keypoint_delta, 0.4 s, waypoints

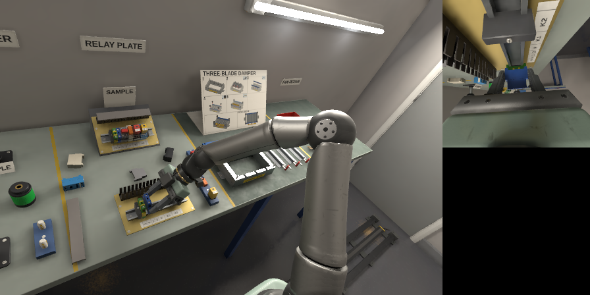R -54 646 434, -61 69 -38, 53 0 -85, 49. Camera 696, 17 64 75, 96 -26 0

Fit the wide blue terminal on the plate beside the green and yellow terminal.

R496508497508504495499504510
